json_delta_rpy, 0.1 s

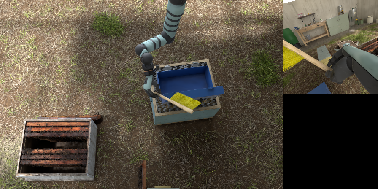R 362 265 660, -18 77 -62, 97 23 0, 12, tips 15 32 124, 22 59 125, 5 58 125, -12 57 121, -30 54 109. Base. Camera 821 687 2261, -22 -29 -93, -76 65 -2

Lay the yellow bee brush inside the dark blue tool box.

{"arm": {"grip": 0.00}, "base": {"forward": -0.8, "left": -26.9, "turn_left": 2.4}}
